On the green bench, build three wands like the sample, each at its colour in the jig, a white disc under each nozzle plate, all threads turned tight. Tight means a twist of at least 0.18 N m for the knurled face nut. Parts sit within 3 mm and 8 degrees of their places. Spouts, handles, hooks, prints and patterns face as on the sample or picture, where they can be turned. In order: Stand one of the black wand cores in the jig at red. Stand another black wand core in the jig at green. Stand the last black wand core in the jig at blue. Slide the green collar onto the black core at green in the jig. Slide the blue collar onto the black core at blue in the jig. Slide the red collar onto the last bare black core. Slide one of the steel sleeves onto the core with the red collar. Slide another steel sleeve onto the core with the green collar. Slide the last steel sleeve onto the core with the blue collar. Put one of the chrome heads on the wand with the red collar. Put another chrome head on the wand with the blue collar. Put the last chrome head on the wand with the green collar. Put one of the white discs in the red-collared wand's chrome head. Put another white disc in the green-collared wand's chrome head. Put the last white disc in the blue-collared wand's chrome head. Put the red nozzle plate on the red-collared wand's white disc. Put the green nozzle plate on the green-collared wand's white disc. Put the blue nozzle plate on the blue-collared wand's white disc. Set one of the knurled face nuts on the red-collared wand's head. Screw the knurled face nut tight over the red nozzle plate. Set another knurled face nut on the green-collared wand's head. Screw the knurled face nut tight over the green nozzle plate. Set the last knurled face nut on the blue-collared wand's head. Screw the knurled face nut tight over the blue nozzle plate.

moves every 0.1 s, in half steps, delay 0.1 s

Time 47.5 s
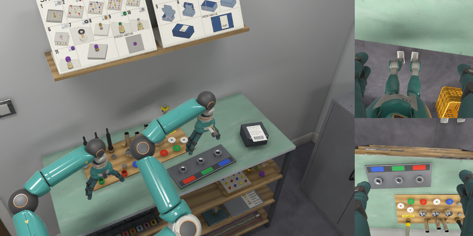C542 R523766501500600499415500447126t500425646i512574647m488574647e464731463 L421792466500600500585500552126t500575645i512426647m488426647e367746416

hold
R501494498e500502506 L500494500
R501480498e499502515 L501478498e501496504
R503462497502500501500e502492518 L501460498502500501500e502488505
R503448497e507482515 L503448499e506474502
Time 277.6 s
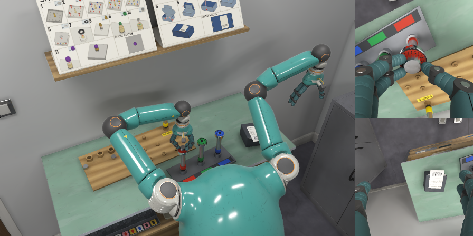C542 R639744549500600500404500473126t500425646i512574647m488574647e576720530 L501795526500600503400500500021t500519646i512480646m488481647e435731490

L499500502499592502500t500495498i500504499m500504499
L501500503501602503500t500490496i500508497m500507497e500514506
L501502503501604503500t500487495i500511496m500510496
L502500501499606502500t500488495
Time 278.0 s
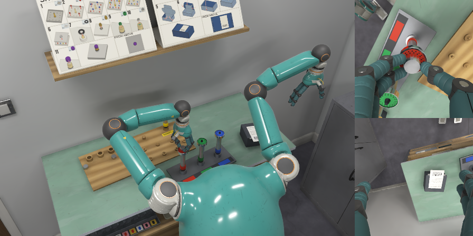C542 R639744549500600500404500473126t500425646i512574647m488574647e576720530 L501795527500600502416499554019t500518646i512481647m488482647e435734491

L502500501499604502500t500487495i500510497m500510497
L501500503501604503500e501512504
L502500501501606503500
L502500501499604504500
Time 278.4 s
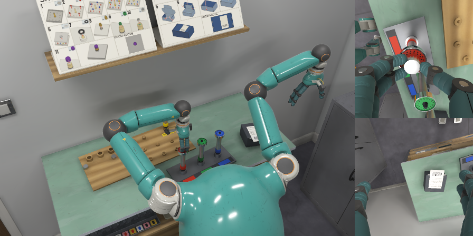C542 R639744549500600500404500473126t500425646i512574647m488574647e576720530 L501795527500600503479498598017t500517645i512482646m488483647e434738492

L502500501499604504500
L502500501499604502500
L501500498502604501500e497510501
L501500498501606503500
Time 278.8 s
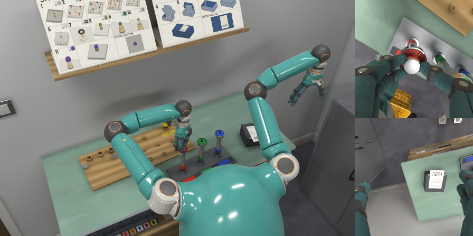C542 R639744549500600500404500473126t500425646i512574647m488574647e576720530 L502795527500600502561498579017t500516645i512482647m488483647e435741494

L501500498499606502500
L503500499499604502500
L501502498499604502500
L501502498501604503500e501510503
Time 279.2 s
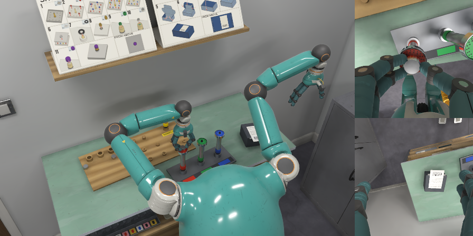C542 R639744549500600500404500473126t500425646i512574647m488574647e576720530 L502795527500600502599500512017t500516645i512482647m488483647e434744494

L501500498501604503500
L501500498499604502500
L499502497499604502500
L498500499501604503500
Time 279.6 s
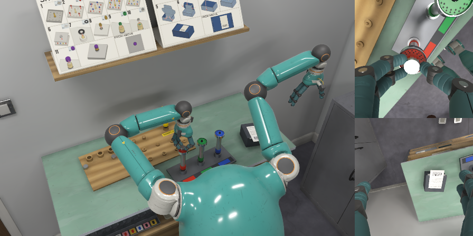C542 R639744549500600500404500473126t500425646i512574647m488574647e576720530 L502795526500600502579501439017t500516645i512482647m488483647e434747495

L499500497501604503500
L499502497499604504500e499506502
L498502499499604504500
L498500499499604502500
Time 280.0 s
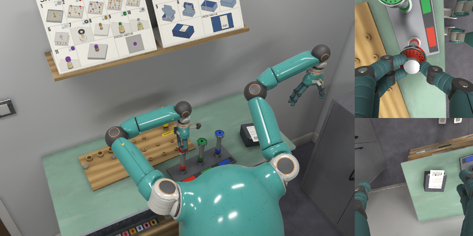C542 R639744549500600500404500473126t500425646i512574647m488574647e576720530 L502796526500600503523503403017t500516645i512482647m488483647e434750495

L498500499499604502500
L497502501501604503500
L499500502501598503500
L500500500499560502500
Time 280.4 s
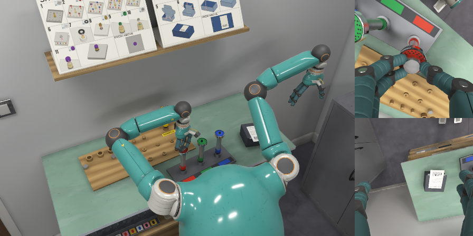C542 R639744549500600500404500473126t500425646i512574647m488574647e576720530 L501796526500600503439502420017t500516645i512482647m488483647e434753496

hold
L500500500500504500500
hold
hold
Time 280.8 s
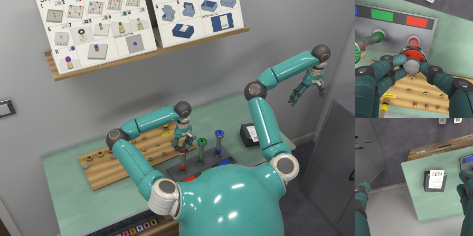C542 R639744549500600500404500473126t500425646i512574647m488574647e576720530 L501796526499600503420501439017t500516645i512482647m488483647e434754496

L500500500500496500500t500491497i500508497m500508497
L500500500500492500500t500497499i500503499m500503499
L500500500501474498500t500501500i500499500m500499500
L502500501501454498500t500502500i500498500m500498500e499490497
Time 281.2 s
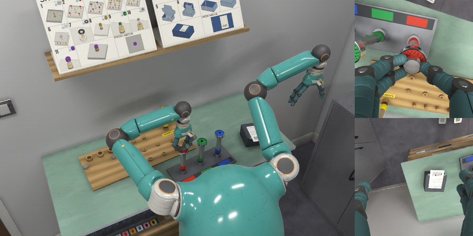C542 R639744549500600500404500473126t500425646i512574647m488574647e576720530 L501796526499600503422501437018t500517645i512482647m488483647e434754496

L502502501501428498500t500503500i500496500m500497500
L502500501499408497500t500504500i500495500m500496500
L503500499499398497500t500505500m500496500
L500500500501396498500i500498500
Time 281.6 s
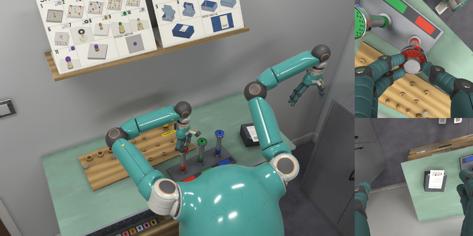C542 R639744549500600500404500473126t500425646i512574647m488574647e576720530 L502796526500600503462502407025t500520646i512478647m488479647e434752496

L500500500501396498500e499480496
L502500501501396498500
L502500501501396498500
L501500503499396497500
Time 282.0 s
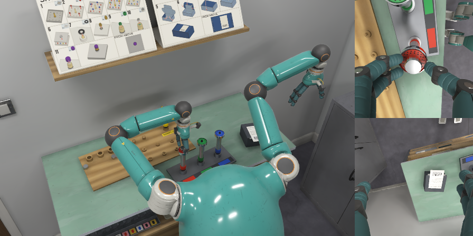C542 R639744549500600500404500473126t500425646i512574647m488574647e576720530 L502796526500600503529503404031t500524646i512476647m488477647e434748495

L501500503499398496500
L499500502501396498500
L499500502501396498500
L499500502501396498500e499480496
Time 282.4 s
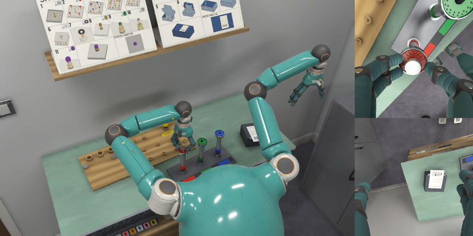C542 R639744549500600500404500473126t500425646i512574647m488574647e576720530 L502796526500600502592501461031t500524646i512476647m488477647e434747495

L499500502501396498500
L499498502501396498500
L499498502501396498500
L497500501499396497500
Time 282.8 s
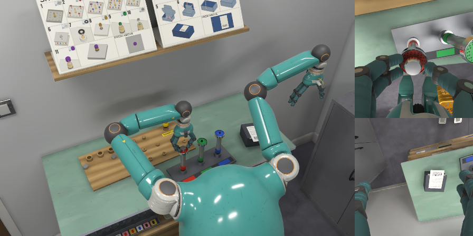C542 R639744549500600500404500473126t500425646i512574647m488574647e576720530 L502796527500600503593499537031t500524646i512476647m488477647e434743494

L497502501499396497500
L497500501501396498500e500480494
L498500499501396498500
L498500499501396498500
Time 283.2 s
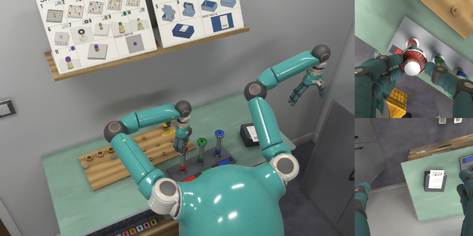C542 R639744549500600500404500473126t500425646i512574647m488574647e576720530 L502796527500600502540498592031t500524646i512476647m488477647e434740493

L498500499501396498500
L498500499501396498500
L499500497501396498500e501480492
L499500497501396498500
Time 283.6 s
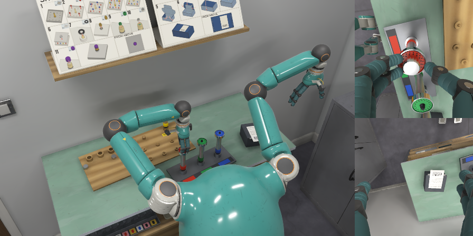C542 R639744549500600500404500473126t500425646i512574647m488574647e576720530 L501796527499600503473497596031t500524646i512476647m488477647e434737492

L499498497501396496500
L498502499499396496500
L500500500499398497500
L501500498499402497500e505478493
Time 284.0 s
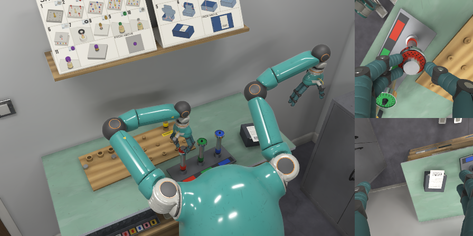C542 R639744549500600500404500473126t500425646i512574647m488574647e576720530 L501796526500600503409499542031t500524646i512476647m488477647e435733490

L501500498501440498500
L500498500500478500500
L500500500500496500500
hold
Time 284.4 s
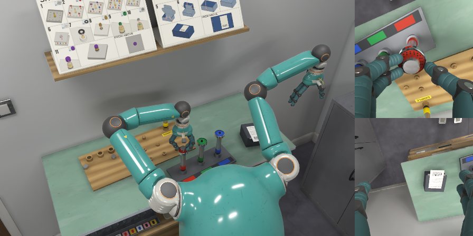C542 R639744549500600500404500473126t500425646i512574647m488574647e576720530 L501796526500600503400500496031t500524646i512476647m488477647e435730489

hold
L500500500500502500500t500495500i500505500m500505500
L500500500500508500500m500506500
L500500500500526500500t500495500i500505500m500506500
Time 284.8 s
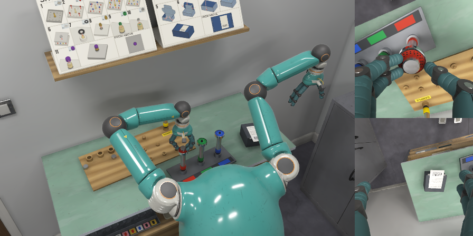C542 R639744549500600500404500473126t500425646i512574647m488574647e576720530 L501796526500600503400500496029t500523646i512477647m488477647e435730489

L499500502499548502500t500495500i500505500m500506500
L499500502499574502500t500495500i500505500m500503500
L501502503499592502500t500499499i500501499m500502499
L501502503501600503500t500494498i500504498m500505498
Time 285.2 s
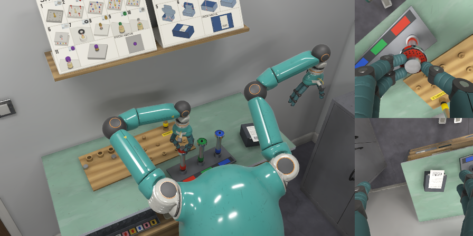C542 R639744549500600500404500473126t500425646i512574647m488574647e576720530 L501795526500600502402499522019t500519646i512481647m488483647e435732490

L500502500501604503500t500489496i500508497m500509497
L502500501499606502500t500486494i500510496m500511496
L502500501499606504500t500487495i500510497e502512507
L502500501501604503500i500511497m500511496
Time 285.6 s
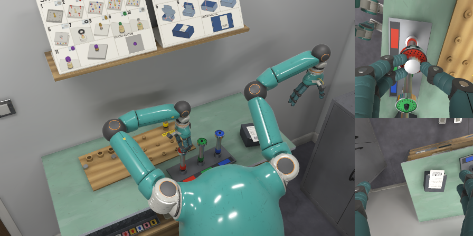C542 R639744549500600500404500473126t500425646i512574647m488574647e576720530 L501796527500600503452498588017t500517645i512482646m488484647e434737492

L502500501501604503500
L502500501499604502500
L502500501499604502500e501512504
L502500501499604502500
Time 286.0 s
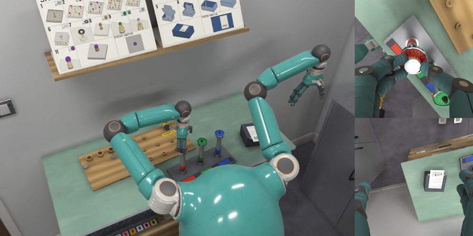C542 R639744549500600500404500473126t500425646i512574647m488574647e576720530 L502796527500600503528498596017t500517645i512483647m488484647e434740493

L502500501501604503500
L503500499501604503500
L501500498499604502500
L501502498499604502500e499508502
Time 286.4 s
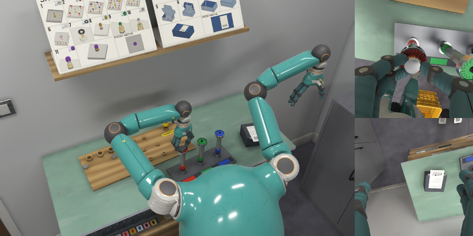C542 R639744549500600500404500473126t500425646i512574647m488574647e576720530 L502796527500600503582498557017t500517645i512483647m488484647e434743494

L501500498501604503500
L501500498501604503500
L501502498499604502500
L501500498499604502500
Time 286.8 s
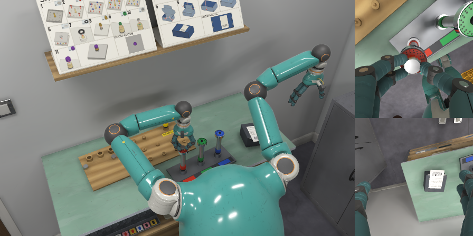C542 R639744549500600500404500473126t500425646i512574647m488574647e576720530 L502796526500600503596501474017t500517645i512483647m488484647e434746494

L499500497499604502500
L498500499501606504500
L498500499501606503500e499508502
L498500499499604502500
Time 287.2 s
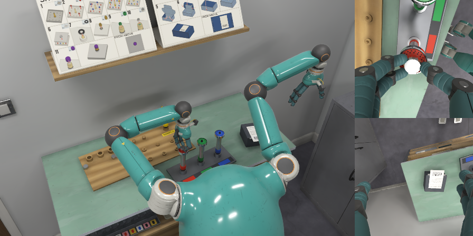C542 R639744549500600500404500473126t500425646i512574647m488574647e576720530 L502796526500600503550502413017t500517645i512483647m488484647e434749495

L498500499499604502500
L500500500501604503500
L500502500501604503500
L498500499499604502500e500506500
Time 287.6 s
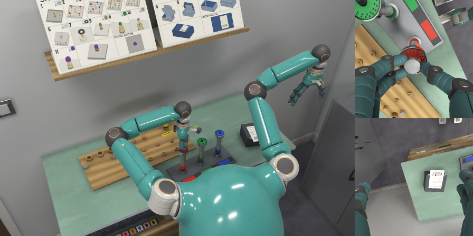C542 R639744549500600500404500473126t500425646i512574647m488574647e576720530 L502796526500600503474503403017t500517645i512483647m488484647e434752496

L498500499499598502500
L499500502499560502500
hold
L500500500500504500500
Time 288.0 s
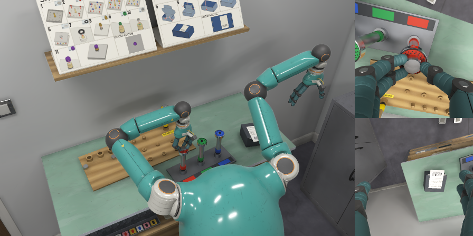C542 R639744549500600500404500473126t500425646i512574647m488574647e576720530 L501796526500600502423502436017t500517645i512483647m488484647e434753496

hold
hold
L500500500500496500500t500491496i500508497m500508497
L500500500500492500500t500497499i500503499m500503499
